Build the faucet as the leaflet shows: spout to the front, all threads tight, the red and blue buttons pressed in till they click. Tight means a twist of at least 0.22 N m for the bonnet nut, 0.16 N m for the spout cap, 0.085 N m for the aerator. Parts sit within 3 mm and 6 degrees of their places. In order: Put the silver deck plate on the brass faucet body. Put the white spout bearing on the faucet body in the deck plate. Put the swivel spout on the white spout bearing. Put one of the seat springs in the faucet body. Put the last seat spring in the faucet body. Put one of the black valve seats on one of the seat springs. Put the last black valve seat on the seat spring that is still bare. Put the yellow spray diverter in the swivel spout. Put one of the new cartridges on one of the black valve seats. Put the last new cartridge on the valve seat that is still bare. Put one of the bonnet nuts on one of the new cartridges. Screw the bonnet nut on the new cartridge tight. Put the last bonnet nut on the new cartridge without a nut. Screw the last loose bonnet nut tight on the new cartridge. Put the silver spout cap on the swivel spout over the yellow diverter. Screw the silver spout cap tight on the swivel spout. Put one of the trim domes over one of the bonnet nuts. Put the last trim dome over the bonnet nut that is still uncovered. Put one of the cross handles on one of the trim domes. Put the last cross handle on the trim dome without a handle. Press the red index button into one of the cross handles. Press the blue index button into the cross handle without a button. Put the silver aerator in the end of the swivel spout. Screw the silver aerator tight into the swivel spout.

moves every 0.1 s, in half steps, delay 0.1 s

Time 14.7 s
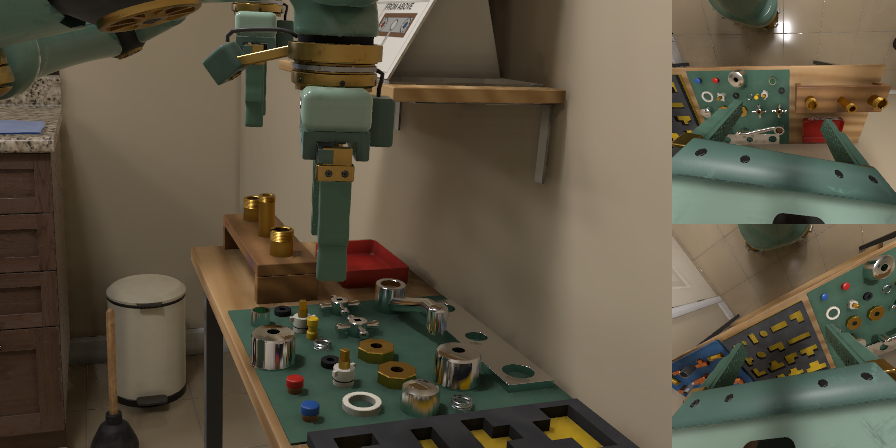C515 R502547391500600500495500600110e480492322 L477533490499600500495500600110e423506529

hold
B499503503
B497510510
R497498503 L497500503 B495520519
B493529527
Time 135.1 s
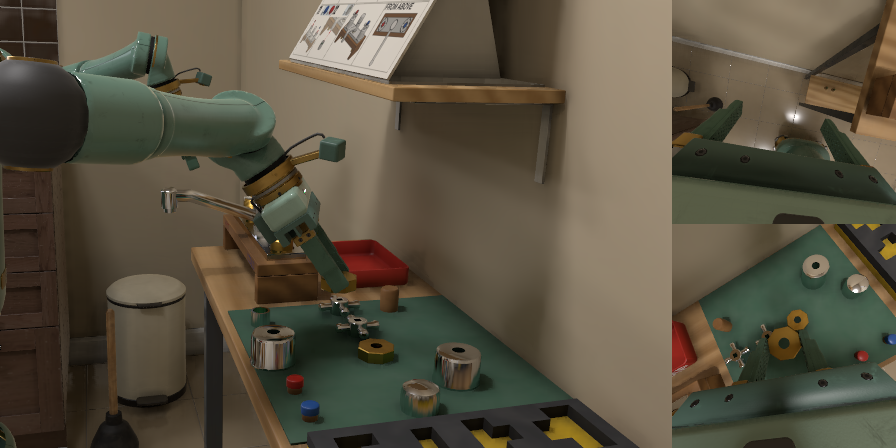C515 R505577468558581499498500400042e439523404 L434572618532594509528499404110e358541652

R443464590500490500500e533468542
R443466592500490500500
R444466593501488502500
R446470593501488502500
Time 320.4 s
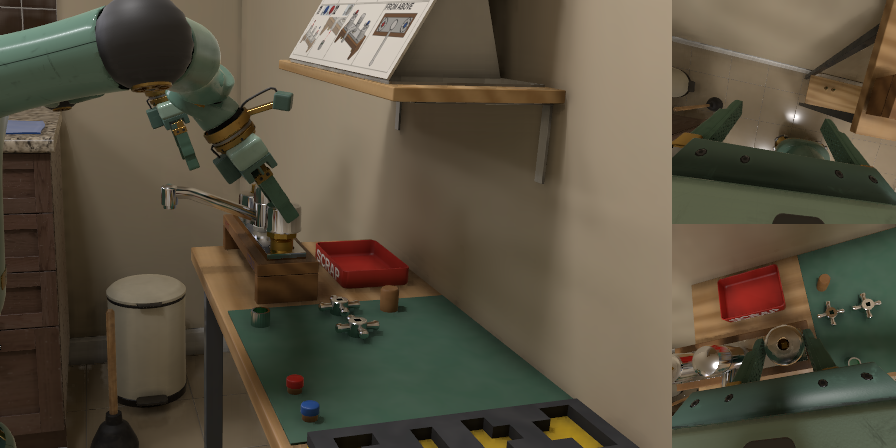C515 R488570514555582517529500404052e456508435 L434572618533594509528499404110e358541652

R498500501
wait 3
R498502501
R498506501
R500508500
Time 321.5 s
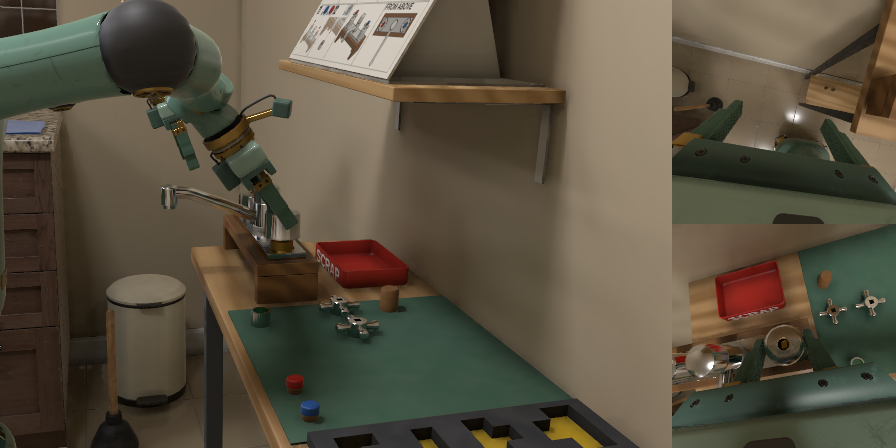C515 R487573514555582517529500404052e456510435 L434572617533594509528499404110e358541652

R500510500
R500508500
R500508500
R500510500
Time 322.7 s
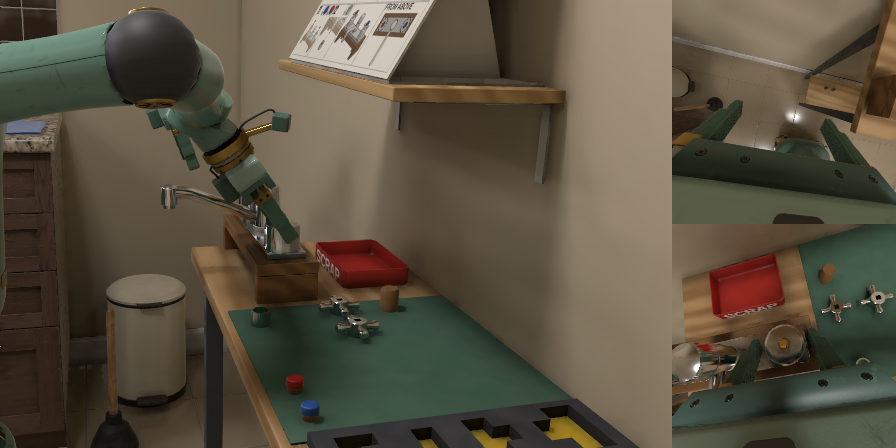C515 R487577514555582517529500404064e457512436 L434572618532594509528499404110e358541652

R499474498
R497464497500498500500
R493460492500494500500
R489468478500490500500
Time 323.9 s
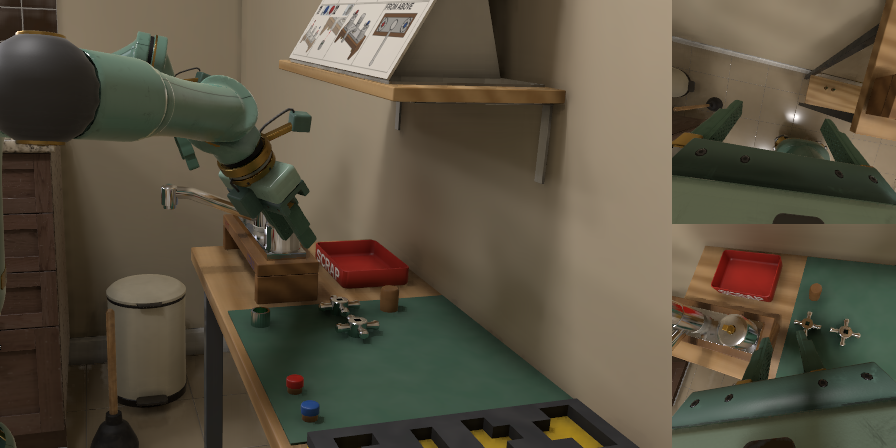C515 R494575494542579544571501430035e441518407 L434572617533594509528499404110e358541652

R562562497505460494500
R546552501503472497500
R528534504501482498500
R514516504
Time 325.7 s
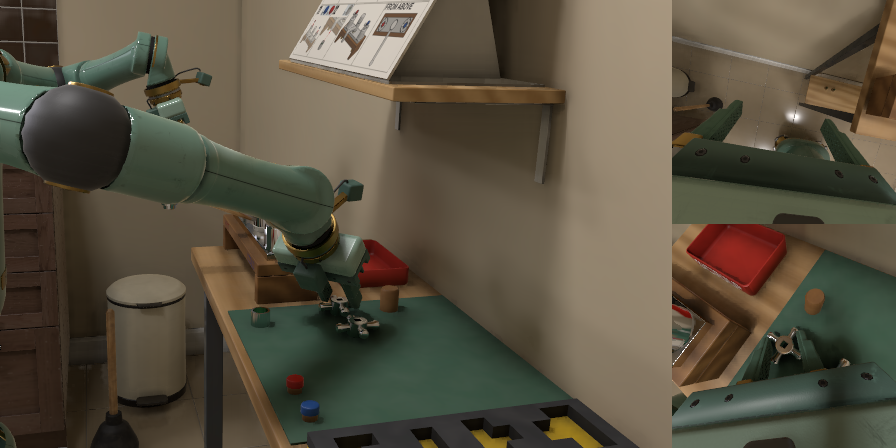C515 R508595494530577557588500453035e446528412 L434572617532594509528499404110e358541652

hold
hold
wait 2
R499498498
hold
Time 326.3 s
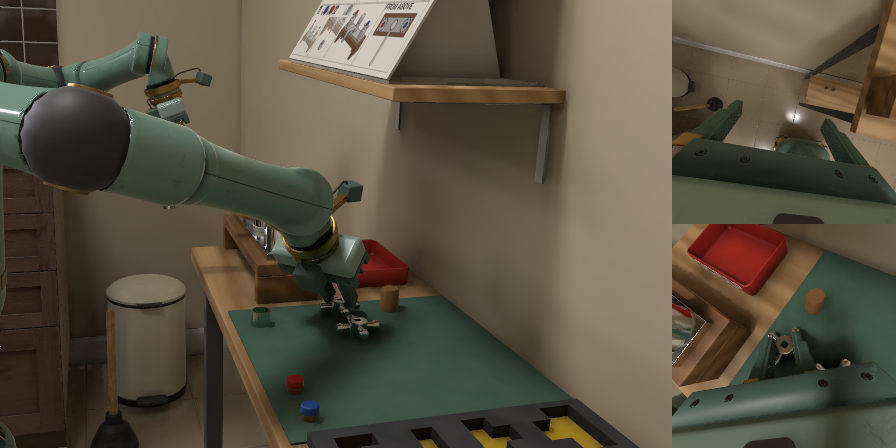C515 R508595494530576557588500453024e446529412 L434572618532594509528499404110e358541652

hold
hold
R498484501
R496466501
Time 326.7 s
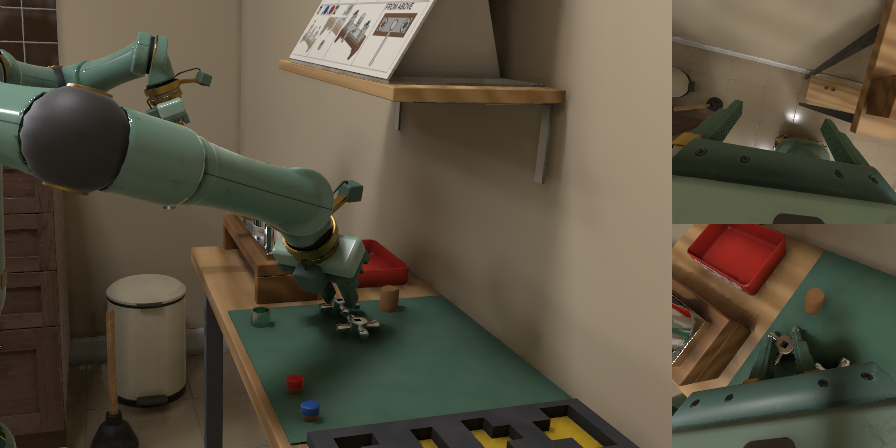C515 R508595494530576557588500453024e446529412 L434572618532594509528499404110e358541652

R485444498e490472488
R470430498e482464480
R452422501498500501500
R440422507
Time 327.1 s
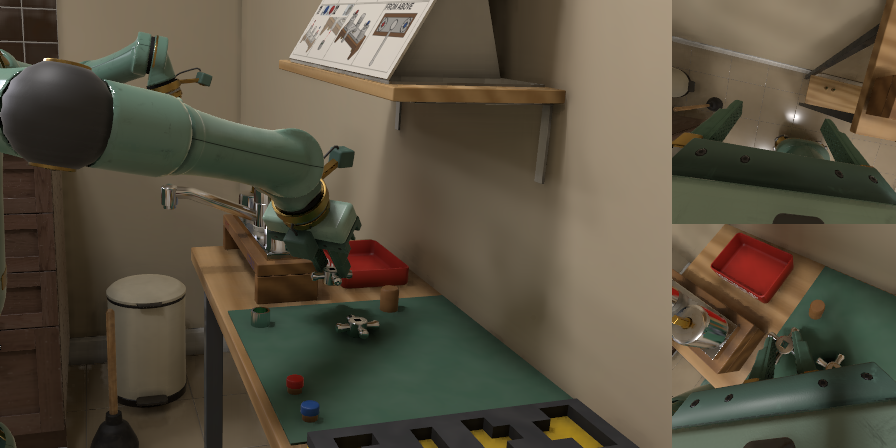C515 R503582494530576557588500453024e443523409 L434572618532594509528499404110e358541652

R433426520
R432428530
R433434542
R437440554
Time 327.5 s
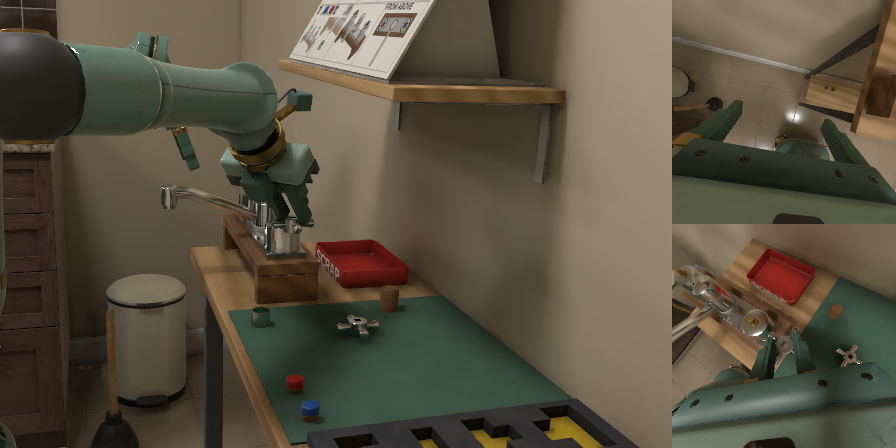C515 R489566499530577557588500453024e439517404 L434572618532594509528499404110e358541652

R442446567
R450454577e532456553
R457464588e538452566
R462474592499500498500
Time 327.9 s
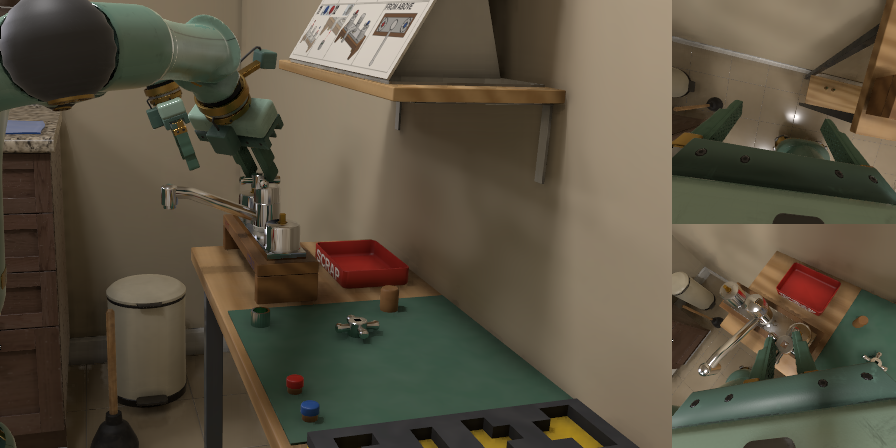C515 R477555515530577557588500453024e443510412 L434572618532594509528499404110e358541652

R470488596
R477498598
R480512597
R483526592e530498597
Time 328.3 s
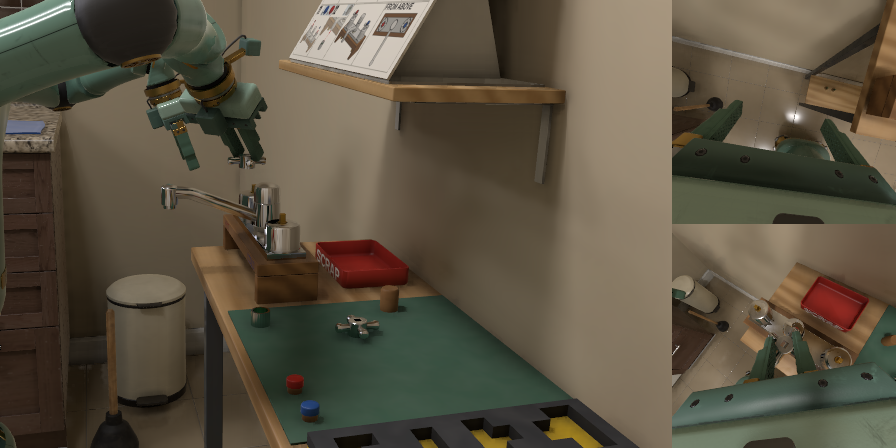C515 R471553536531577556588499453024e452502431 L434572618532594509528499404110e358541652

R486536581e523508585
R488540566e519518572
R492534544e512516549
R495524524
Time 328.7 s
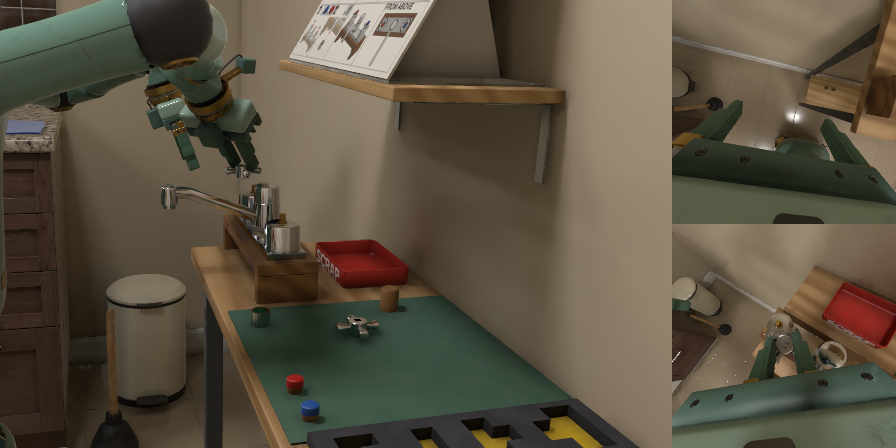C515 R468561553530577556588499453024e458504451 L434572618532594509528499404110e358541652

R497514511
R499504504
hold
R499500498
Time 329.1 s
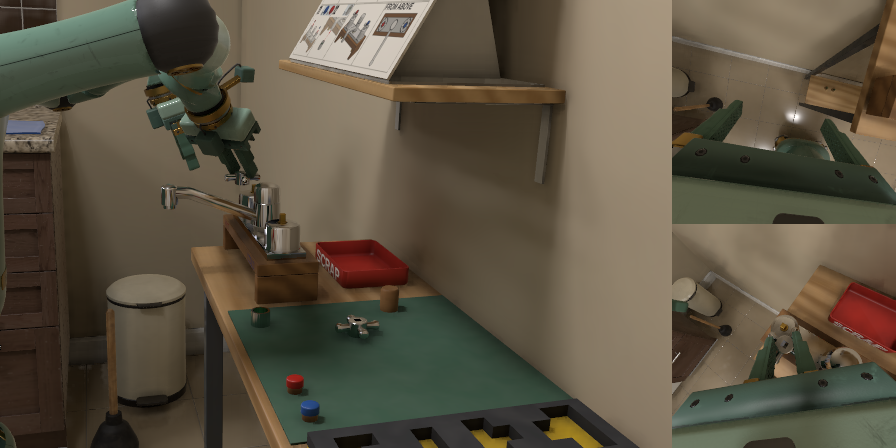C515 R468564556531577556588499453024e459505455 L434572618532594509528499404110e358541652

hold
hold
hold
R506498515501502502500
R515500529501504502500
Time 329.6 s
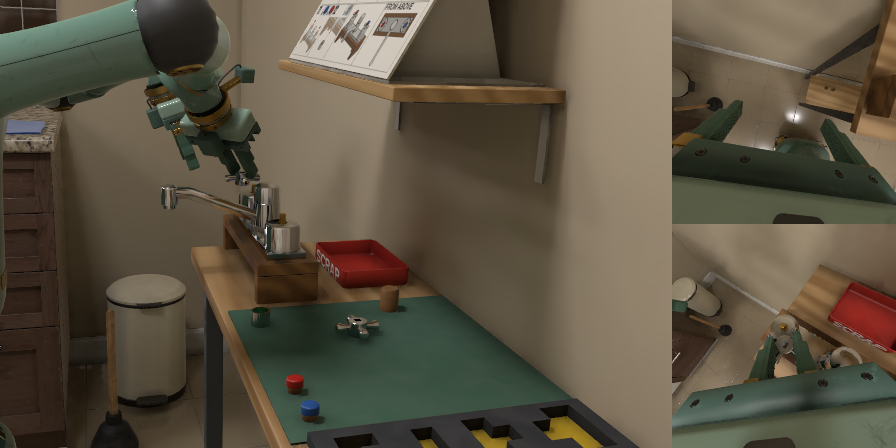C515 R468564556531577556588499453024e459506455 L434572618533594509528499404110e358541652

R518500534502504499500
R518500532502504499500
R509500518
R502498506
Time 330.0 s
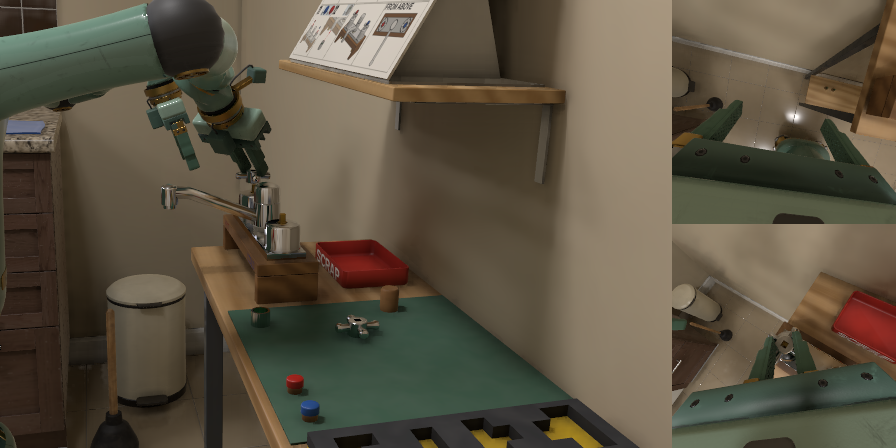C515 R472564563532577556587500450024e459507462 L434572618532594509528499404110e358541652

hold
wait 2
R499504498
R499508496
R499508498
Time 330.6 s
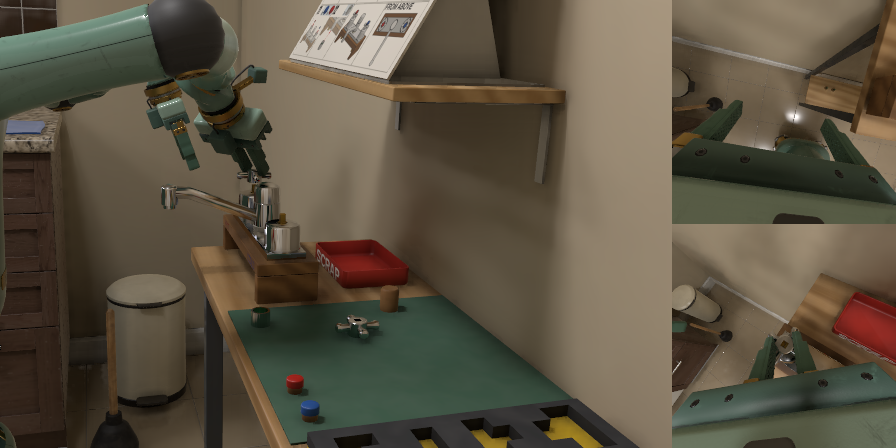C515 R472564564532577556587500450024e459507462 L434572618533594509528499404110e358541652

R498508501
R498510501
R499510498
R499508498
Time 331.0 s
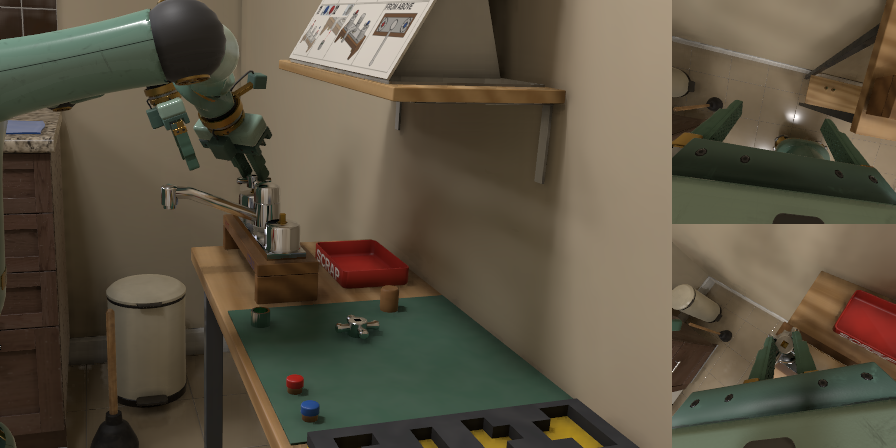C515 R472567563532577556587500450024e460509463 L434572618533594509528499404110e358541652

R499508498
hold
hold
R499502498498500501515
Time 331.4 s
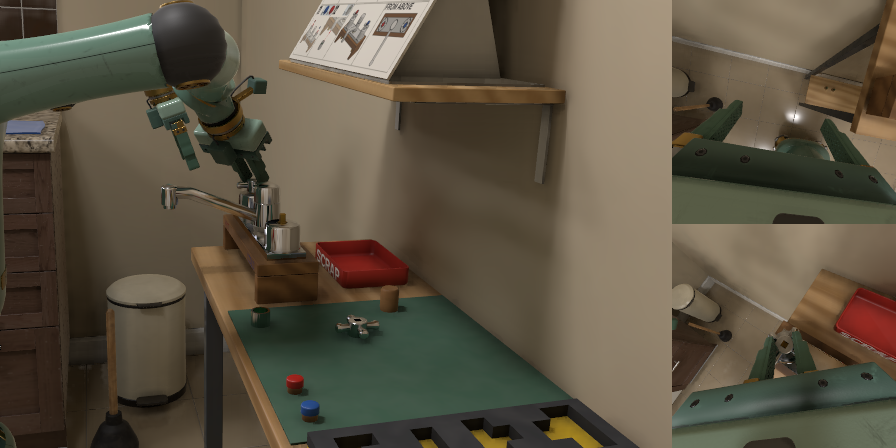C515 R472568563532576556587500450024e460510463 L434572618533594509528499404110e358541652

R499502498498500501512
R499500498500500500500
hold
R498496501
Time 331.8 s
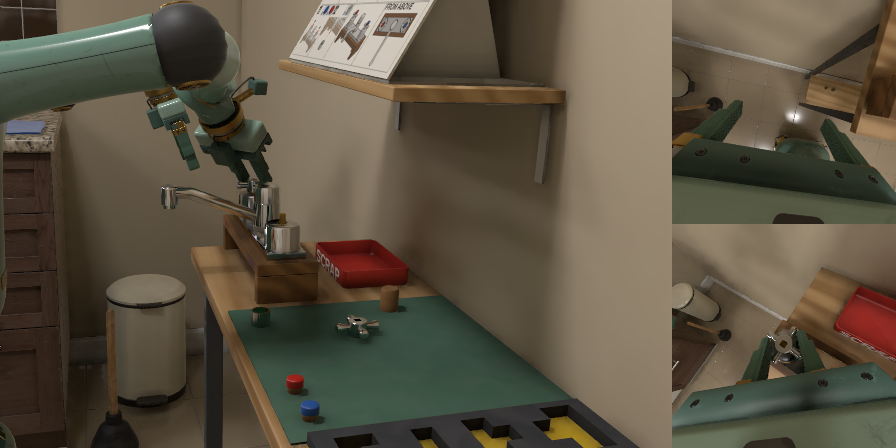C515 R472569563532577556587500450036e460510463 L434572618532594509528499404110e358541652

R498484501
R499472496500502500500
R499468482500506500500
R498468465500510500500
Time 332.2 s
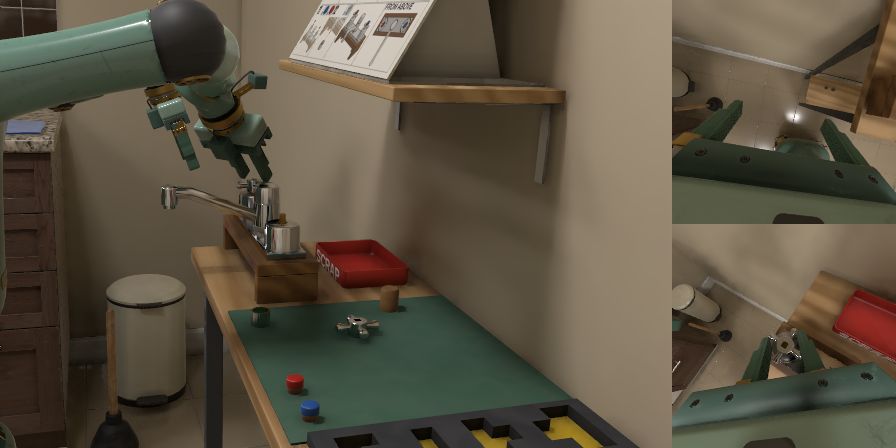C515 R472566563532577556586500450036e460508462 L434572618532594509528499404110e358541652

R502470441500518500500e489468455
R508474419499528502500
R511484403499534502500
R515494396499540502500
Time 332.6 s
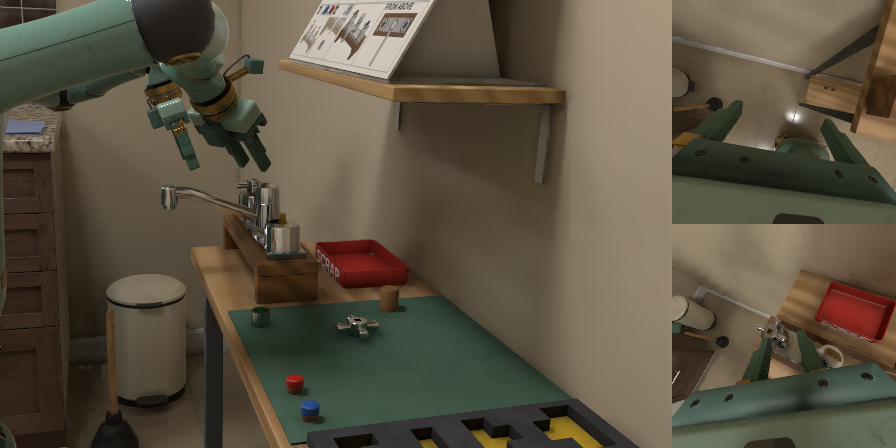C515 R473559551539577551579501438036e457502452 L434572618533594509528499404110e358541652

R523502393497544503500
R527510394497548503500e482490445
R530518395497550503500e482492453
R532522397497552503503e486500458
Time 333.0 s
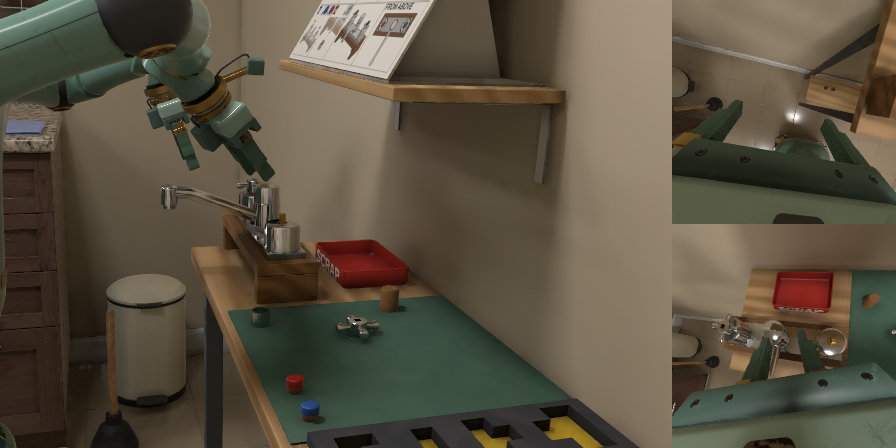C515 R477559528551578536555502416036e454500438 L434572618533594509528499404110e358541652

R535528400499554502500e489504468
R538532403499554502496
R543538406497552503500
R546542409497552503500
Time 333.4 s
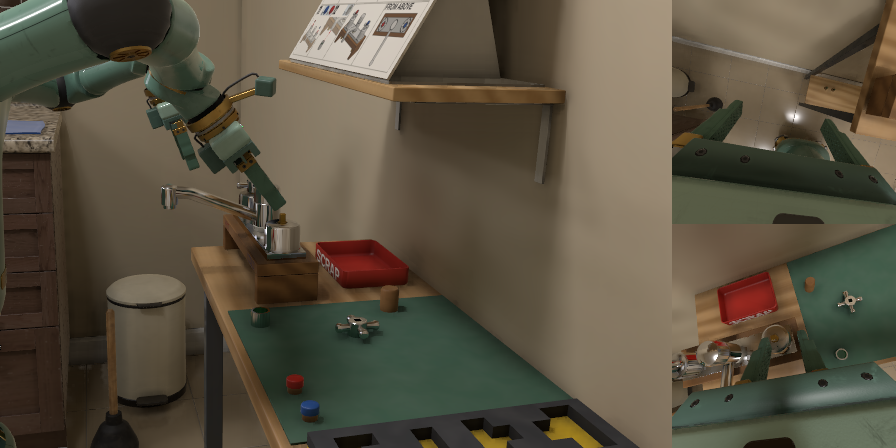C515 R485565506559580513518502402035e451501429 L434572618533594509528499404110e358541652

R550546413497550503500
R553548418499548502500
R559552424499544502500
R561554432499540502500e510524505
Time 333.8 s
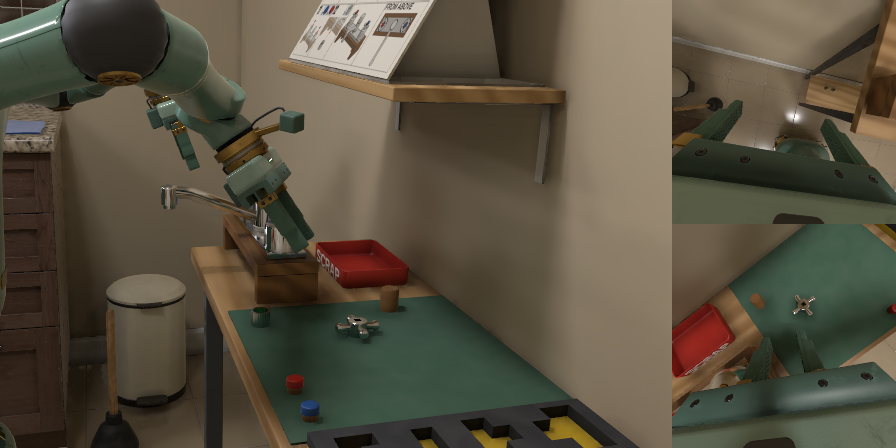C515 R496575487558581490481501402035e451507425 L434572618533594509528499404110e358541652

R562550447498534501500e516526518
R556544463498526501500e516530518
R543532477498516501500e514524519
R528518490500508500500e508512514
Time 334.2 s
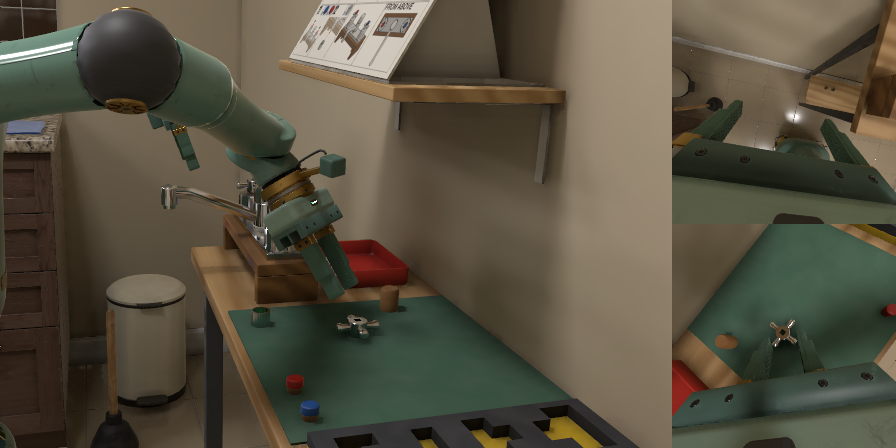C515 R508585476552582476459500409035e454513428 L434572618533594509528499404110e358541652

R515510496500504500500
R508502498
R502502499
R500500500
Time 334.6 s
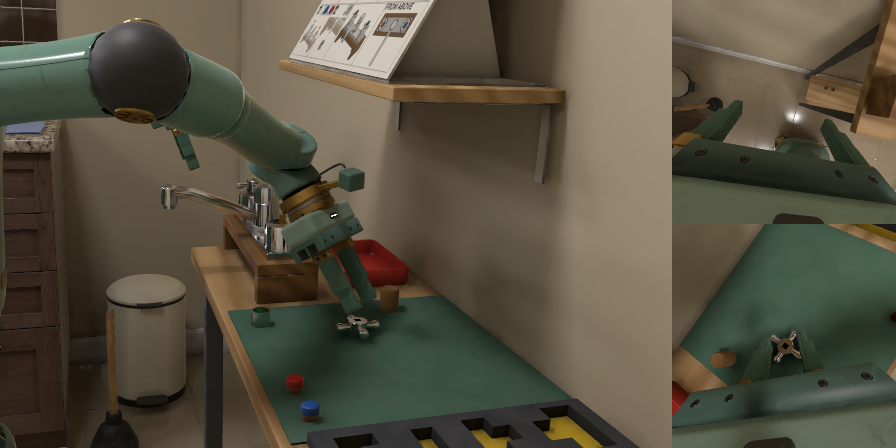C515 R514589473550582473453499412035e455515430 L434572618533594509528499404110e358541652

hold
hold
hold
R499510502
R499522504501500498500
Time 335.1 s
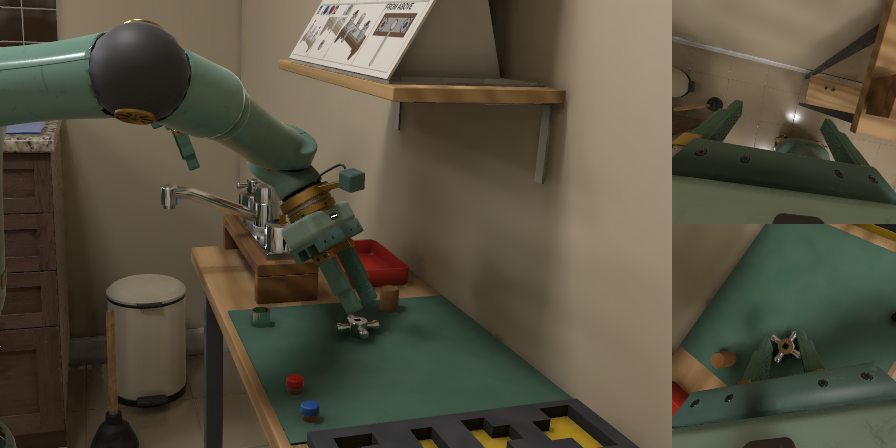C515 R514589473550582473453499412035e455515430 L434572618533594509528499404110e358541652

R501526502
R500524500
R498514501
hold
